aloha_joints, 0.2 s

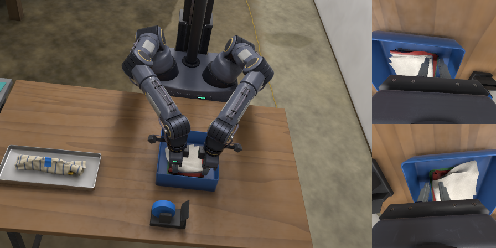R joints -3 71 39 43 -51 84 -58, 639 -45 64, -3 7 -100, -100 0 3, 24. L joints -5 66 25 46 -38 80 -63, 638 66 64, -3 -7 -100, 100 0 -3, 24. Torso joints 415. Base. Camera 1533 -121 1248, -68 7 -73, -3 99 12
[-0.080, 1.160, 0.431, 0.795, -0.664, 1.392, -1.103, 0.22, -0.045, 1.238, 0.683, 0.748, -0.897, 1.474, -1.021, 0.22, 0.415, 0.000, 0.000, 0.000]

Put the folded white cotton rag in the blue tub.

[-0.088, 1.146, 0.429, 0.794, -0.667, 1.391, -1.102, 0.22, -0.051, 1.223, 0.682, 0.747, -0.897, 1.474, -1.020, 0.22, 0.415, 0.000, 0.000, 0.000]
